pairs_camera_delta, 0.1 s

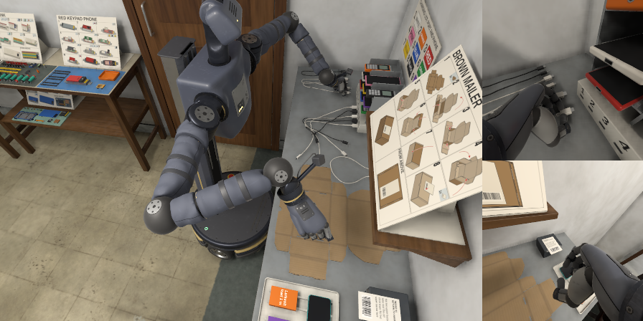R 219 184 811, 37 47 80, 41 69 -60, 13, tips 17 28 106, 17 67 108, 6 43 74, -10 40 66, -22 39 60. L 561 -359 1564, 55 64 53, -30 75 -59, 1, tips 18 -34 106, 19 -57 108, 7 -44 65, -9 -41 58, -21 -40 52. Base. Camera 1804, -6 -63 -77

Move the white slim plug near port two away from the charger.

R: position x=-1 y=+0 z=+0 rotation rx=+0.0 ry=+0.0 rz=+0.0 grip=+1 thumb thumb_x=+0 thumb_y=-1 thumb_z=+0 index index_x=+0 index_y=+1 index_z=-1 middle middle_x=+0 middle_y=+0 middle_z=+0 ring ring_x=+0 ring_y=+0 ring_z=+0 little little_x=+0 little_y=+0 little_z=+0 | L: position x=-2 y=-14 z=-17 rotation rx=+1.5 ry=-3.4 rz=+2.6 grip=-1 thumb thumb_x=+1 thumb_y=-14 thumb_z=-7 index index_x=+3 index_y=+14 index_z=-8 middle middle_x=+0 middle_y=-1 middle_z=-1 ring ring_x=-1 ring_y=-1 ring_z=-2 little little_x=+0 little_y=-1 little_z=-2 | base forward=+0 left=+0 turn_left=+0.0
